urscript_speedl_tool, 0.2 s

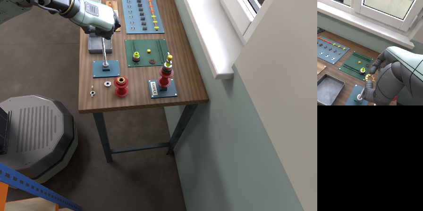R -133 496 588, -4 95 31, 98 -2 18, 10, tips 23 36 129, 24 76 131, 8 54 76, -13 51 67. Base. Camera 1467, 11 85 52, 99 -13 0

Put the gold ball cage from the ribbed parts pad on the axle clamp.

speedl(in_tool([-0.025, -0.008, 0.060, 0.00, 0.00, 0.00]), a=5)
rq_move(255)
set_thumb([0.000, 0.000, 0.000])
set_index([0.000, 0.000, 0.000])
set_middle([0.000, 0.000, 0.000])
set_ring([0.000, 0.000, 0.000])
set_base([0.000, 0.000, 0.00])
